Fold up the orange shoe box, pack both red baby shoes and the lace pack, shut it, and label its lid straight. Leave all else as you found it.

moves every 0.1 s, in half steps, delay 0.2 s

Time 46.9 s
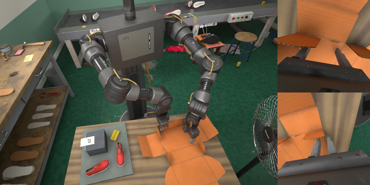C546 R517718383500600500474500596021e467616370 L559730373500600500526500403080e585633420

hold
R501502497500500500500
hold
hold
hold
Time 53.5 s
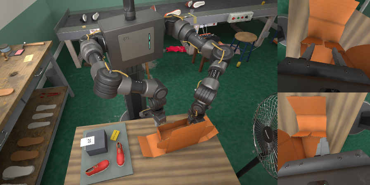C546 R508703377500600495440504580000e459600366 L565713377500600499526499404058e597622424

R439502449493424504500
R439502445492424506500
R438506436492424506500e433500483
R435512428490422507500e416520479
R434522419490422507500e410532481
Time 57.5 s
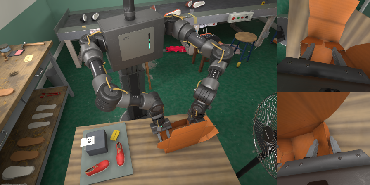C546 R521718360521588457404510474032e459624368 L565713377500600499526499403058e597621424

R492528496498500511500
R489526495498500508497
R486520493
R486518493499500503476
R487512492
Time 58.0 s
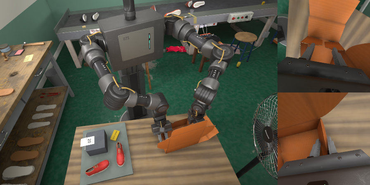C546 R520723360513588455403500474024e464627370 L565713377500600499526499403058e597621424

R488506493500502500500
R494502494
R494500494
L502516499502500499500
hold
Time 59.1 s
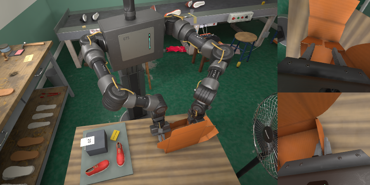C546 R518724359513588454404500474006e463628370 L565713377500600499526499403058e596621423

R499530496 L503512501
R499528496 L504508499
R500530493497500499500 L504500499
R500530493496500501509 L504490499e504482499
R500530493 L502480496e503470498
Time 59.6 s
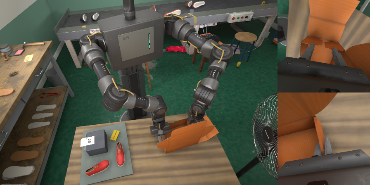C546 R518727359512590457403500475007e463630371 L565713378500600500526500403059e596621423

L501474494e502464496
R501528490 L501476494e502468499
L502482496e502474499
hold
L502500496
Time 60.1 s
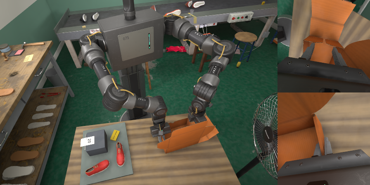C546 R518727360511590459403500474007e463630371 L565707378500600500526500403059e597615423

hold
hold
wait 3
L503506491
hold
L503506491
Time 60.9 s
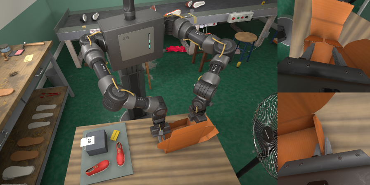C546 R518727360511591459403500474007e463630371 L565706378500600500526500403059e597613423

hold
hold
hold
R501520490489500498490 L519498504499514498460
R501514490 L538492510498532497460
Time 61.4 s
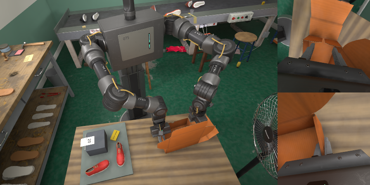C546 R518727360511591459403500474007e463630371 L566706377500600500526500403059e597613423

R501512490 L555490514495554496460
L556494515494568494460
L559496516493576493473
L558496514492580491500
L561498512492580491500e544474540
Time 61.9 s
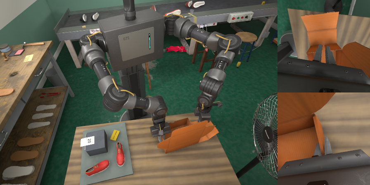C546 R518727360511590459403500474006e463630370 L576705381503600495488496401006e604610428

L563500508492580491500e538476539
L570502504494580492500e535478537
L574506499498578489500
L580514494499578488500
L581530491499576488500e521520524
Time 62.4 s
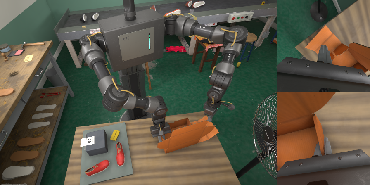C546 R518727360511590458403500474006e462630370 L591704383504599487428493431000e613604437

L564566491506560494500e504550502
L539600493511540498500e481572479
L517608496513520501500e466570467
L504588495508508502500
L491540494497500499500
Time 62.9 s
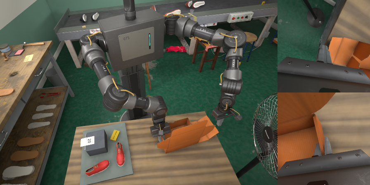C546 R518727360511590459403500474006e462630370 L606720382502599490403500474000e614614437

L484496494486498500500
L477470491475498505500
L476466492471498510500
L469468490470498513500
L465466487470498513500
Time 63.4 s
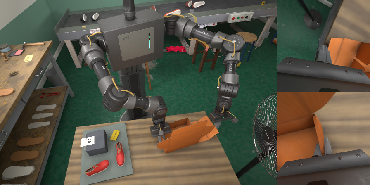C546 R518727360511590458403500474006e463630370 L603722381501598480404495474000e615616440

L459468486470498513500
L455470487471496515500
L451474485472494516500
L450476483475494517520
L456476484484498516500
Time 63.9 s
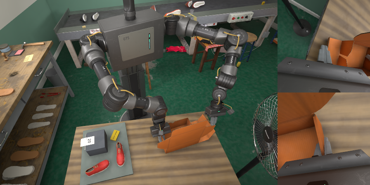C546 R518727360511590458403500474006e462630370 L592713378490588454406477475000e626617454

L461474488491500516540
L462478487496500515500
L461488488496500515540e498502497
L459500486496500515527
L459508486496500515528
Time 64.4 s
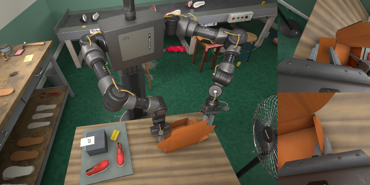C546 R518727360511590458403500474006e462630370 L583707376482582446410464476041e627618457

L457518486497500514500
L457524486498500511493
L451526485
L451524485500502500476
L455520487502502492500
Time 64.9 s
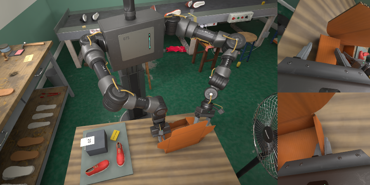C546 R518727360511590459403500474006e462630370 L573710373473578444415454477072e625623455

L466516489505500482495
L476516492510500472500e456484435
L487518495511500466495e450476430
L497522495510500464500e449482435
L496524498509500467493e450494444
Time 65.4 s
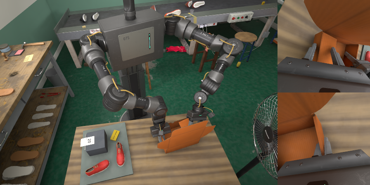C546 R518727360511590459403500474006e462630370 L564715371486584448408470475045e615623441

L501528497509500470494
L498530497509502477493
L502532496507502481494
L506528498504500485490
L506530501503500491500
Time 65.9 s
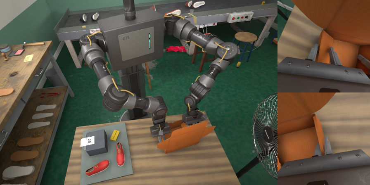C546 R518727360511591459403500474006e462630370 L565719371508588453403495474032e605622430

L511526502504500495492
L512524504
L514522503503500501475
L516514502
L507506500
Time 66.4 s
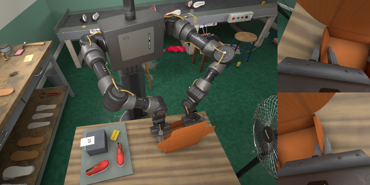C546 R518727360511591459403500474006e462630371 L567724371512588455403500474013e603625429

L504502499
L504500499
hold
hold
L502506499501500502509
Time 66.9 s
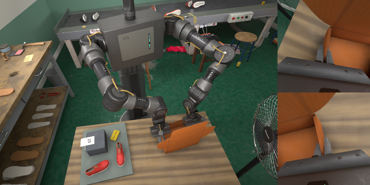C546 R518727360511590459403500474006e463630371 L568725372513588454404501474006e603625430

L501514497
L501520497
L501526497501502502509
L500528500501502502500
L502530499
L501532497
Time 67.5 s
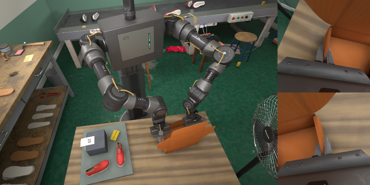C546 R518727360511591459403500474006e463630371 L568726372513589455404500473007e603627430

L499532496
L501532494
L501530494494502499509
hold
hold
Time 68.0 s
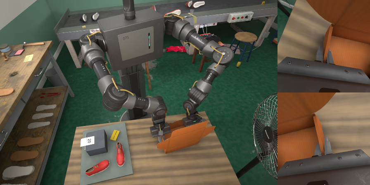C546 R518727360511591459403500474006e463630371 L568727372512590458404501473007e602627429

hold
hold
hold
R502498492489500498520 L501508494492502498519
R500480493 L502486496
R498454497493500497500 L502456499494500499500e514466503
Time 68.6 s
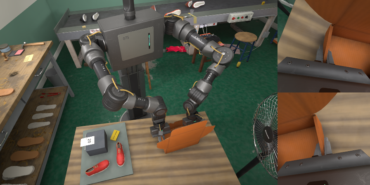C546 R518727360511590459403500474006e462630371 L568727372512590458404501474014e602627429

R496428508500500500500 L500426507498498501500e516446502
R490402517508502502500 L498394518506492506500e520420501
R479388519516508502500e485402481 L500380529511482509500e517410500
R453390510527520501500e459388472 L510380529514460517500
R427404499536530500532 L520394530517440525500
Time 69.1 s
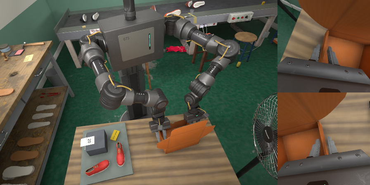C546 R517712361511591460403500475026e461621368 L568712374511591460404498471026e605618429

R400430488542532498500e386418466 L525412527519426528500e515460512
R386452480543524495500e361446468 L521426524518422527500e512456514
R377476474539510493500e341474475 L519438518517418525500e503450508
R376494470534496489500e333502485 L519444514515418522500e495440503
R375504468531488489500e340510499 L516454509517418518500e485440496
